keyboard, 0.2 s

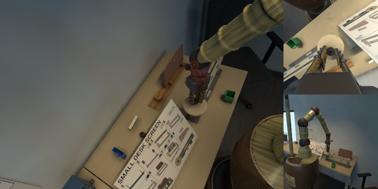R 137 746 475, 0 100 -1, -90 0 -45, 30. Base. Camera 929, -14 80 58, 98 18 0

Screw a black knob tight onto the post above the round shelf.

> a1 f5 x9
